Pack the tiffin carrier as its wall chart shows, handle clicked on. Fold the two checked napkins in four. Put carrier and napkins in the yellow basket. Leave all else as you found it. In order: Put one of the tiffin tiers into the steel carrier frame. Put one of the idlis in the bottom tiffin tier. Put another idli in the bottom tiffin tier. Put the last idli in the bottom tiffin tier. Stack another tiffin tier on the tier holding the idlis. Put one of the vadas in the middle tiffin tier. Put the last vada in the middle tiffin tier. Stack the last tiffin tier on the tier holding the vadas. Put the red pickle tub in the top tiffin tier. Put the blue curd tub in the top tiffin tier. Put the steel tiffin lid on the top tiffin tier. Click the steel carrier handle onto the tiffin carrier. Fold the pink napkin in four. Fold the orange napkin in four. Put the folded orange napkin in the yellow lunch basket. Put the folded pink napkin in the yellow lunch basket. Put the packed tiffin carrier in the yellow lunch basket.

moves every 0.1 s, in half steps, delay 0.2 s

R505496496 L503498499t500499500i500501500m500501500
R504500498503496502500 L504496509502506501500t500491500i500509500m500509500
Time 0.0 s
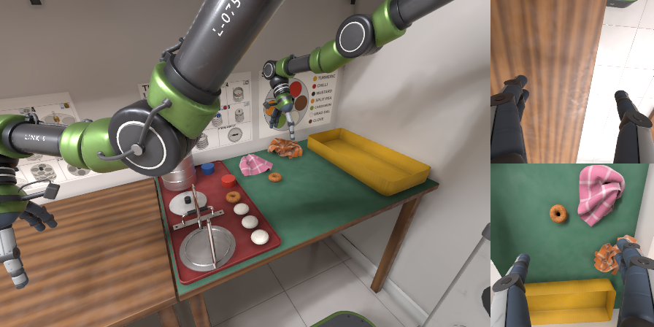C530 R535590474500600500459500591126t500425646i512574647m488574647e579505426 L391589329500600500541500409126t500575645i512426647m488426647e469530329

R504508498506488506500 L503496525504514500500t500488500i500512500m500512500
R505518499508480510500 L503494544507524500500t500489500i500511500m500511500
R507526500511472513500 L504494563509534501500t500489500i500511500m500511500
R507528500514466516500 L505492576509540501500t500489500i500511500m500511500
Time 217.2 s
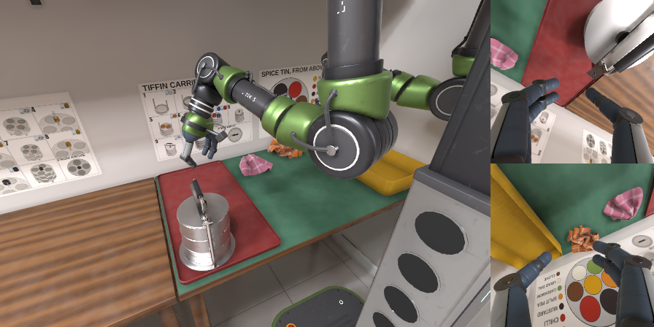C530 R578575477478590537402480491057t500462646i512536647m488536647e628538390 L465577396487595528443516419040t500529646i512472647m488472646e540536332

R474516519510540522500t500503499i500497499m500497499 L505506550526464504500
R474516519507538523500t500516496i500487498m500487498 L505508550524464503500
R477514519503538523500t500495502i500503501m500503501 L505508545521464496500
R479514515497538524500 L506510541518464490500
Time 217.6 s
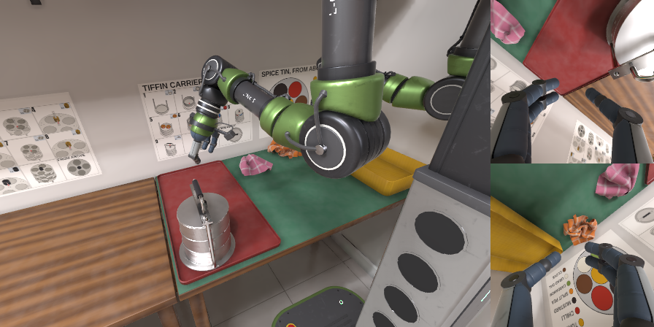C530 R574577482477585548406468512032t500476643i512525645m488525645e626538393 L466577405477590537460526412040t500529646i512472647m488472646e537536332

R480512514493538524500 L506510536518464485500
R481512512492538525500i500503501m500503501 L505510534518464483500
R481510512491536527500 L505510534518464483500
R482512510491536527500 L508512533516464482500
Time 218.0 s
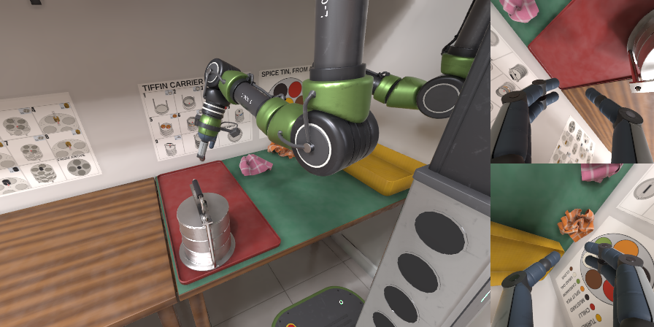C530 R570580485477582553416456532038t500472645i512527646m488527646e623538396 L466579413472586542480537409040t500529646i512472647m488472646e534537335

R482510510491536527500 L508512533515464483500
R480512509489538526500 L508514533515464483500
R480512509489538526500 L507512535516464482500
R480510509489538526500 L508514533516464482500
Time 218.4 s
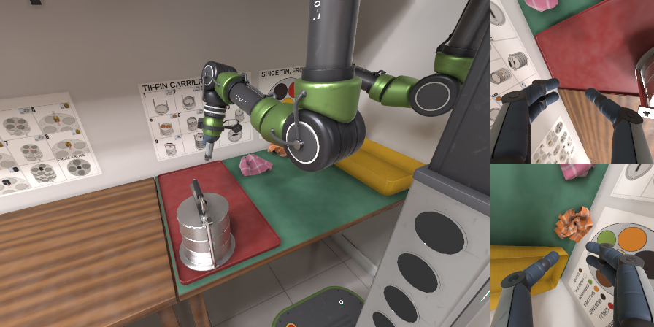C530 R566582487476581554432446551040t500471645i512528647m488528647e621538399 L467581419471585544503547412040t500529646i512472647m488472646e531538339

R481510507492536525500 L508512533516464482500
R481510507492536525500 L509514531516464482500
R481512505492536525500 L511512532518464483500
R481510505489538526500 L512512531518462483500
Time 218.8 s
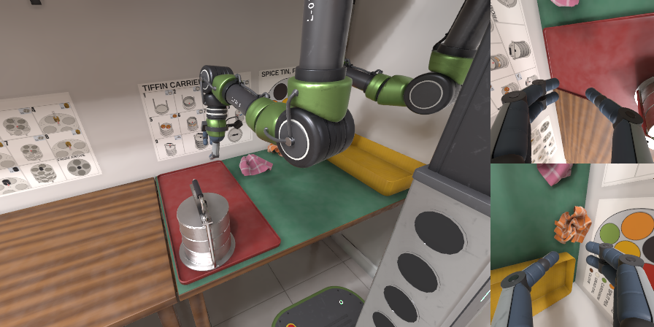C530 R563584489476581554454442567040t500471645i512528647m488528647e620537401 L468584425471584545526553419040t500529646i512472647m488472646e529538343

R482510503489538526500 L513512532515462483500
R484508504490536524500 L513512529515466483500
R489506503494526517500 L511508521510476487500
hold
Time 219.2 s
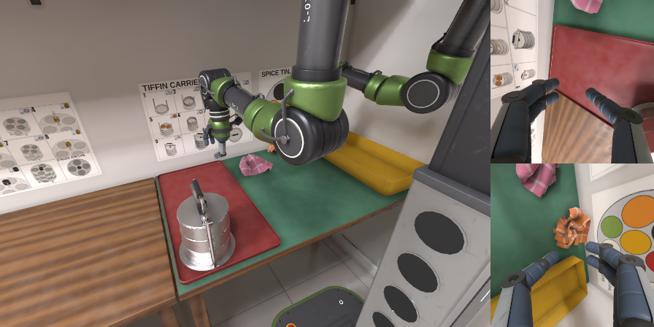C530 R559586490476580555478441577040t500471645i512528647m488528647e619537403 L470586430469583547548556432040t500529646i512472647m488472646e527538345

hold
R502500497499500502500
hold
R501498498
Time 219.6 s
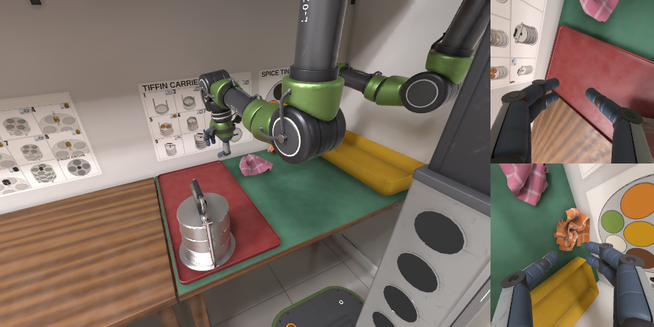C530 R558587491476580555491442581040t500471645i512528647m488528647e619537403 L471587433468583547558556440040t500529646i512472647m488472646e527538346

R498500499498506503500 L502500504502494497500
R491502499491518506500 L507502511502482489500
R486506501487530511500 L510504518500470484500
R483506501482536515500 L513506522501464479500
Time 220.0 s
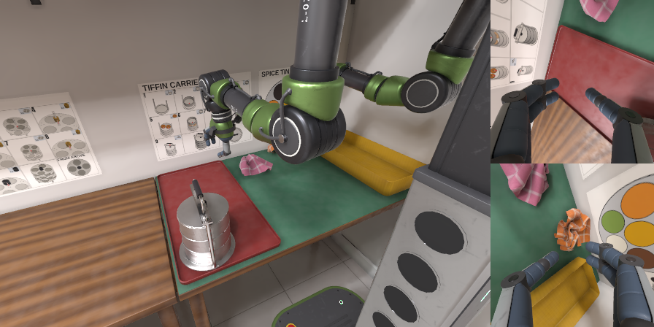C530 R558587490476580555492442581040t500471645i512528647m488528647e619537403 L471587433468583547558556441040t500529646i512472647m488472646e526538346

R483508501482540515500 L513508522502462478500
R483506501481540516500 L515506521502460478500
R484506500481540516500 L515506521502460478500
R485506498481540516500 L516506519502460478500
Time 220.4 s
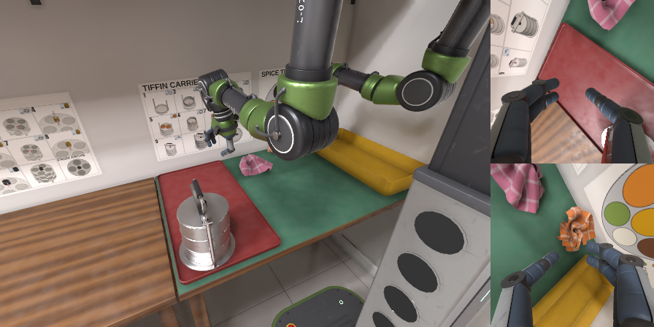C530 R555588491480583552511450586040t500471645i512528647m488528647e617536406 L472588437469585542573549454040t500529646i512472647m488472646e524538349

R486506496482540515500 L516506519502462478500
R484504495482538515500 L516506519502462478500
R484504495483538516500 L516504519502462478500
R484504495482538517500 L516504519502460478500
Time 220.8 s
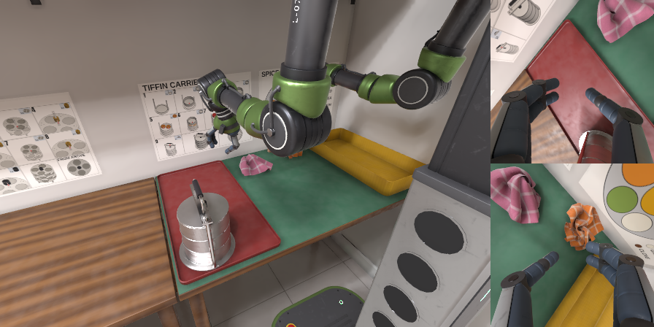C530 R553590491484587546535461585040t500471645i512528647m488528647e616536408 L475590440471589535588539473040t500529646i512472647m488472646e522538352

R486506496481540516500 L516504519502460478500
R486506496481540516500 L517504518502462478500
R486506496482540515500 L517506518502462478500
R486504496482540515500 L516504517502462478500
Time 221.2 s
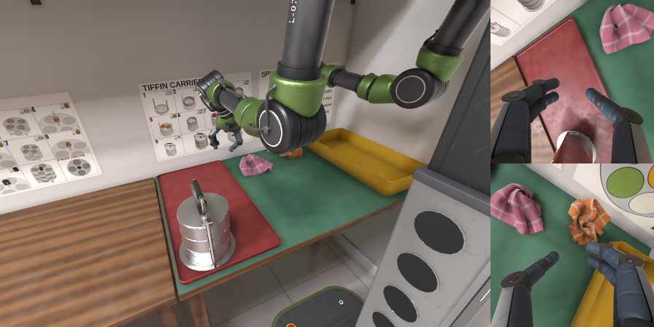C530 R550591490486591540557474578040t500471645i512528647m488528647e615536409 L477591444475592530596528494040t500529646i512472647m488472646e521537355

R486504496482540515500 L516504517501460479500
R487504494484540511500 L517504515500460481500
R487504494485542509500 L517504515499460483500
R485504493485542505500 L517504515497458486500
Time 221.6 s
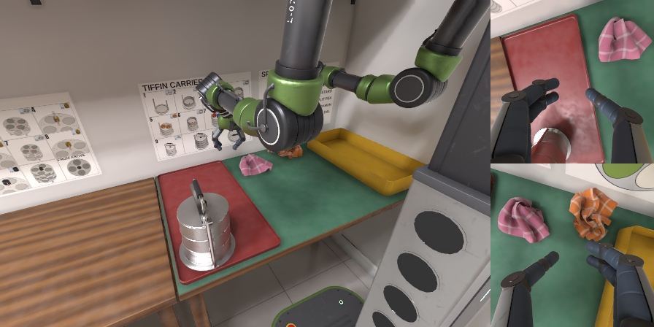C530 R547592489487593533575487565040t500471645i512528647m488528647e615535410 L480592446481595525598516516040t500529646i512472647m488472646e520537356

R485504493485544502500 L517504515496458488500
R484504495485544502500 L518506513496458488500
R485504493485544502500 L518506513496458488500
R485504493485542502500 L516504512494458487500
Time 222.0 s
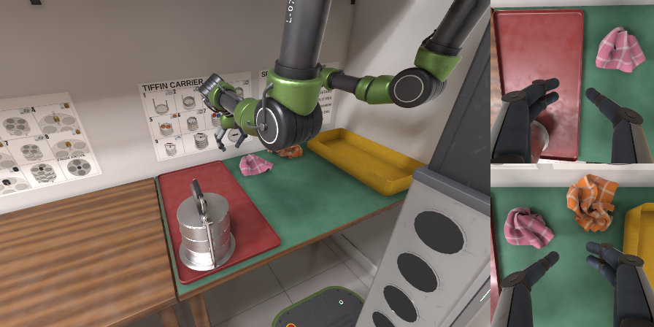C530 R545593489491596527589495545040t500471645i512528647m488528647e614535410 L483593449484597519592508538040t500529646i512472647m488472646e520537357

R487504494485542502500 L516504512493458489500
R487504494485542502500 L517504510493458489500
R487504494486544503500 L517504510495458490500
R487504494487544502500 L517504510496458488500
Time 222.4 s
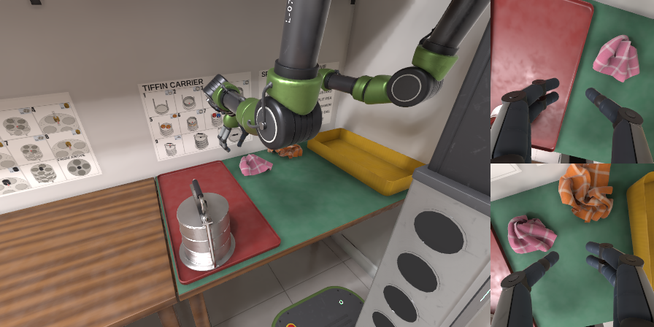C530 R542594488496598520597499522040t500471645i512528647m488528647e613535411 L485594451487598512581503559040t500529646i512472647m488472646e520537358

R487504494486544501500 L517502510496458488500
R487502494486544501500 L514504511494458487500
R485502493485544502500 L514504511494458487500
R486504492485544502500 L514504511494458487500
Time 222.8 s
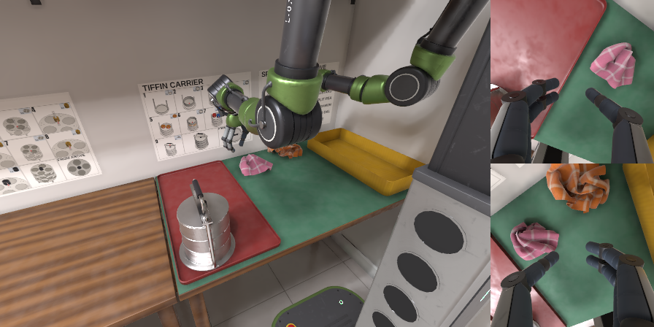C530 R540595487499599512600501497040t500471645i512528647m488528647e611534411 L488595453491599506564501577040t500529646i512472647m488472646e520537359

R490504494487538502500 L514502508495462490500
R493504496490530501500 L512502507495470492500
R495500497495520501500 L510500504498480496500
L506500501499490497500
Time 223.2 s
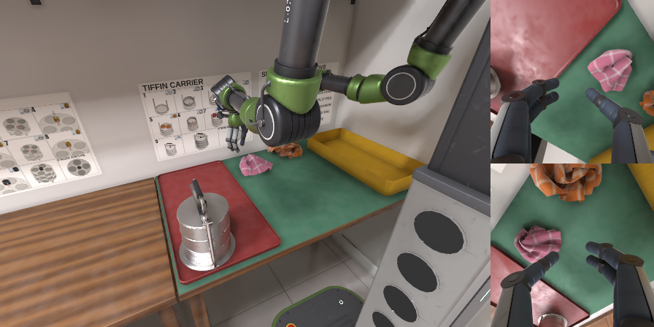C530 R538596486500600503596500473040t500471645i512528647m488528647e610534413 L490596455498600501544500590040t500529646i512472647m488472646e520537360

hold
hold
hold
R501500498
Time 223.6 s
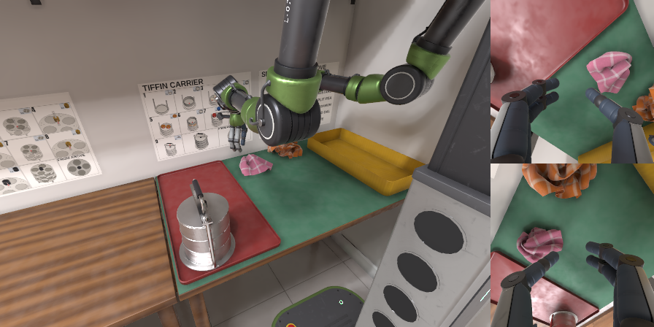C530 R537596486500600500593500464040t500471645i512528647m488528647e609534413 L491596456500600500536500593040t500529646i512472647m488472646e520537360

R501508498e498508503 L501508498e499508502
R501522498e498524503 L501522498e499524502
R501542498e498540503 L501542498e499540502
R501558498e498550503 L501556498e498550503
R501564498e498552503 L501562498e498554503
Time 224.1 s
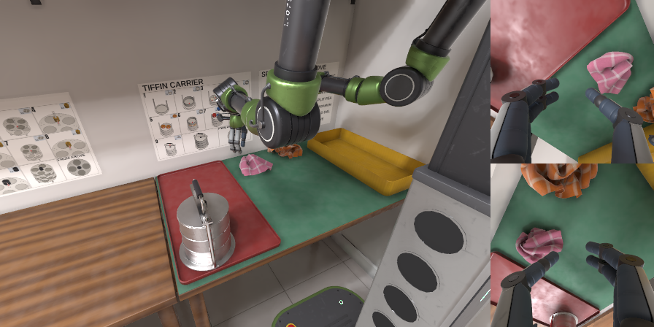C530 R537598486500600500593500464040t500471645i512528647m488528647e609535413 L491598456500600500536500593040t500529646i512472647m488472646e520538360

R501560498e498554503 L501560498e499554502
R501556498e498554503 L501556498e499554502
R501552498e499554502 L501554498e499554502
R504550498e499554502 L501552498e499554502
